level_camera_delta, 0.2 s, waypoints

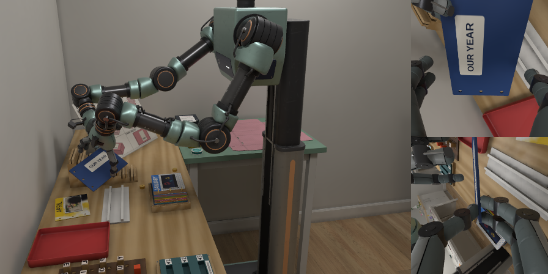R -360 471 1248, 44 63 -64, -35 78 52, 0, tips 0 -8 145, 12 7 146, -12 6 146. L -352 481 1153, -33 85 42, 77 50 -40, 118, tips 0 68 145, 12 -66 147, -12 -67 146. Base. Camera 668, 0 33 94, 100 1 0

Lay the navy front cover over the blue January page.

R500500500500500500501t500518490i500486494m500485493 L500501500500500499499t500500500i500500500m500500500 B500500500
